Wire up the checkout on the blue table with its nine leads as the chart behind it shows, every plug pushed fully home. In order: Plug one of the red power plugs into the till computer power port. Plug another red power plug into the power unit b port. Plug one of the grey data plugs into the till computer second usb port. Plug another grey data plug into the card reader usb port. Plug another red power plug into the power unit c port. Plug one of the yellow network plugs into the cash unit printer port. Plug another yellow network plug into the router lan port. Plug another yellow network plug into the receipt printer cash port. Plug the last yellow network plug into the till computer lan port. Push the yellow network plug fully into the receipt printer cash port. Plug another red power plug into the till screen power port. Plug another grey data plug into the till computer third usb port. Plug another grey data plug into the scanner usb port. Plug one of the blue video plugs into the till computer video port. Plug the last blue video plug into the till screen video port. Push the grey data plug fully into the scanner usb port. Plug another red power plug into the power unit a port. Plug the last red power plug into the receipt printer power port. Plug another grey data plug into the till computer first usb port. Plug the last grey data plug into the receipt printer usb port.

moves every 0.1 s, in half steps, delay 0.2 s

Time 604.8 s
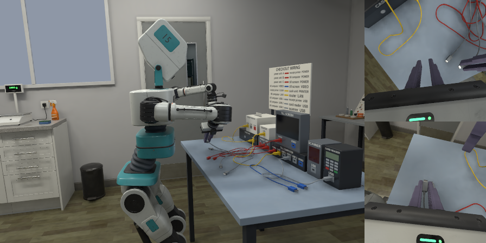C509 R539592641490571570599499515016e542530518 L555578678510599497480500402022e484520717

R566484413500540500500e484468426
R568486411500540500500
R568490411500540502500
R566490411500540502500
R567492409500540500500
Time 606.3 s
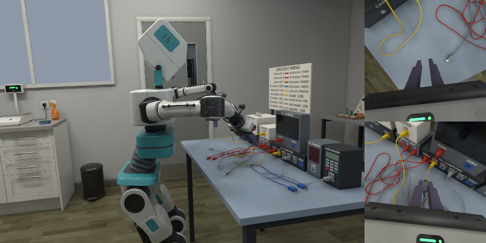C509 R596584567559571539555501416016e526524473 L555578678510599498480500402022e484520717

R581542442500540498500e522528525
R580550465500536498500e532530545
R574554484498528500500e538530556
R565544499498516500500 Le500500500
R550536506
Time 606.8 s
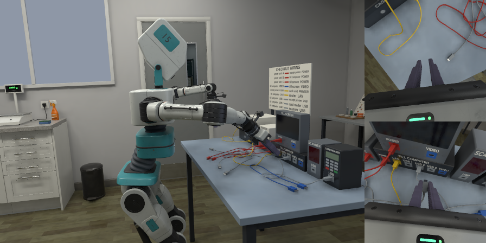C509 R618596552569571516521501402016e532531482 L555578678510599498480500402022e484521717

R527520507
hold
hold
R500498502
hold
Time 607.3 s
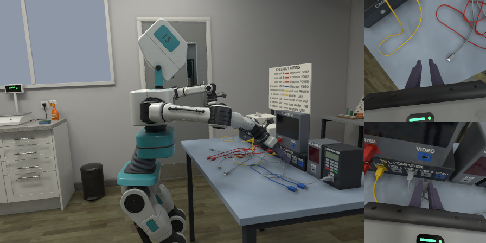C509 R627602552570571512517500401016e535534488 L555578678510599498480500402022e484520717

hold
R514500503
R526500503
R524500505
R516500503
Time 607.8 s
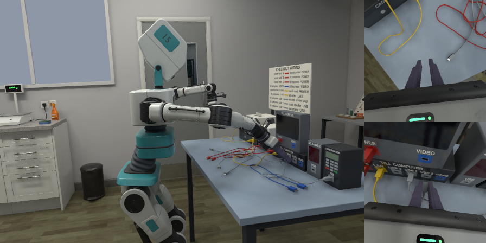C509 R629602552570571512517500401016e535534489 L555578678510599498480500402022e484520717

R514500503
R516500503
R520500502500500500500
R530500504
hold
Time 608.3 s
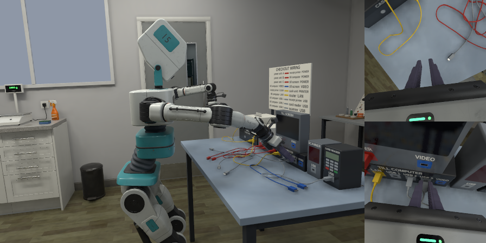C509 R632602553569572512517500401016e537534492 L555578678510599498480500402022e484520717

L506504501
R520500502
R510500502
R508500500
hold
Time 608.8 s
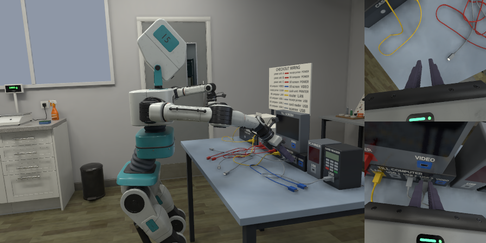C509 R632602553568572511517500401016e537534493 L555578678510599498480500402022e484520717

hold
hold
R500500500
R492500498
R484502497
R482500497
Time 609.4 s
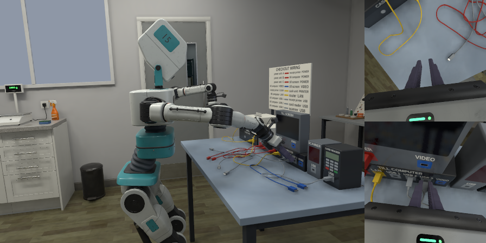C509 R632602553569571512517500401016e536534491 L555578678510599498480500402022e484520717

R488500498
hold
hold
hold
R508504502502500502500
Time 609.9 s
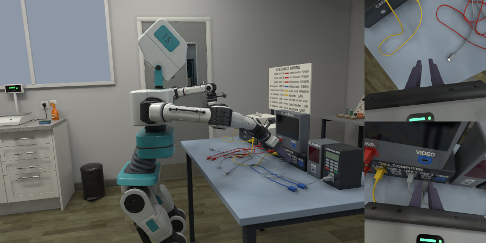C509 R629602553569571512517500401016e535534489 L555578678510599498480500402022e484520717

R514504503
R514504503500500502500
R512502502
R514500503
R516500501
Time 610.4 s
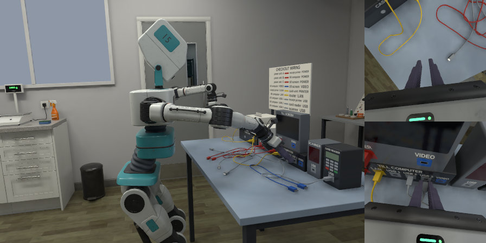C509 R632603553568572512517501401016e536535492 L555578678510599498480500402022e484520717

R522500502
R526500503
R524500503
R516500501
R508500500
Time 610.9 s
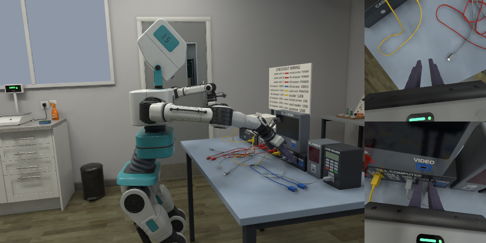C509 R634603553567573512517501401016e537535495 L555578678510599498480500402022e484520717

R498500500
R496500499
hold
hold
R498500500500500500510
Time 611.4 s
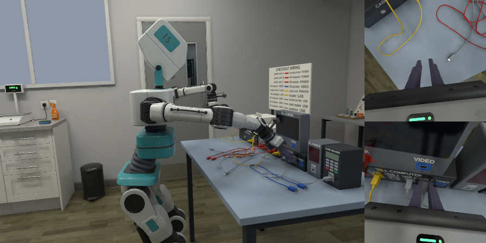C509 R634603553568572512517501401016e537535493 L555578678510599498480500402022e484520717

hold
hold
R496500499
hold
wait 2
R496496499500500498500
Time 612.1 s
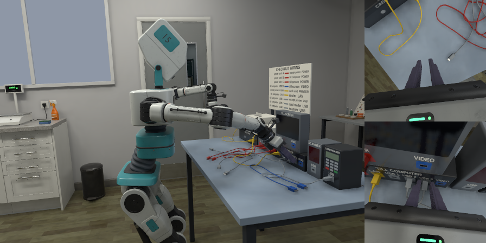C509 R633603553568572512517501401026e537535493 L555578678510599498480500402022e484520717

R492494498501500496474
R494496499
R498500500
hold
hold
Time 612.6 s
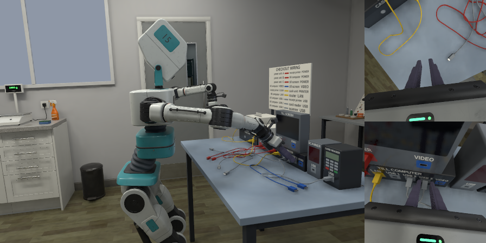C509 R632602553570571512517501401017e536535491 L555578678510599498480500402022e484520717

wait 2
R502500500
R506500501
R512500502
R518500503
R520500502
R516500501
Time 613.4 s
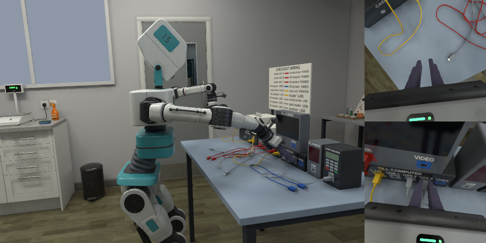C509 R632602553569571512517501401016e536535492 L555578678510599498480500402022e484520717

R506500501
R496500499
R496500499e497494493
hold
hold
